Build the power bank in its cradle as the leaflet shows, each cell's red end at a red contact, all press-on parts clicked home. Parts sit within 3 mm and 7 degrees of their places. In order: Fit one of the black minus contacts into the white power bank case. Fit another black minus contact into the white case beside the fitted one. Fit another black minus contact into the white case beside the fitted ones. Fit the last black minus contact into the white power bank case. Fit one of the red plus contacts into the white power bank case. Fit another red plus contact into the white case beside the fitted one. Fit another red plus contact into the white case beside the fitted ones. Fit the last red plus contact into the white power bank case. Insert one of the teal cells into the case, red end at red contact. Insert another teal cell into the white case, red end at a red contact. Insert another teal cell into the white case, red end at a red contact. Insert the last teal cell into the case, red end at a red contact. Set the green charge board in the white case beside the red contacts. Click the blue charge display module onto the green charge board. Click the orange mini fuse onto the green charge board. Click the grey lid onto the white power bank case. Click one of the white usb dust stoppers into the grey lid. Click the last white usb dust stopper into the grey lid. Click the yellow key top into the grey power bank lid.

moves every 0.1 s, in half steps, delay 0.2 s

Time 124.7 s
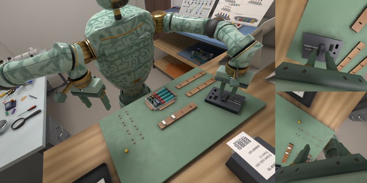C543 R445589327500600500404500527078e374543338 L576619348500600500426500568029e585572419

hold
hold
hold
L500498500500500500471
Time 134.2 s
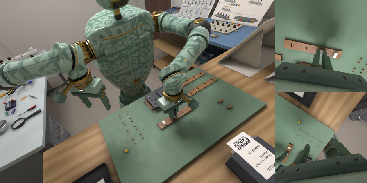C543 R445589327500600500404500527078e374543338 L516620332500600500413500451010e555560392

L439462567
L435486574
L444510562
L458526545
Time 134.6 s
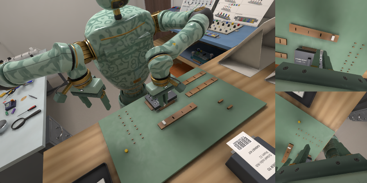C543 R445589327500600500404500527078e374543338 L506610343501600499412500452010e556550394

L475530527
L491524511
L498514503
hold
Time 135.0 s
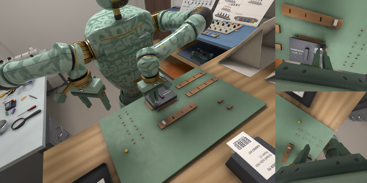C543 R445589327500600500404500527078e374543338 L499615351500600500413500452010e556549393

hold
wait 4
L502502501
L502506501
L502510501500498500500
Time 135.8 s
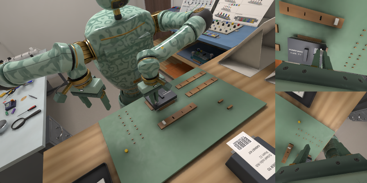C543 R445589327500600500404500527078e374543338 L499616351500600500413500452010e556551393

L499510502
L499508502
L499508502
L500510500
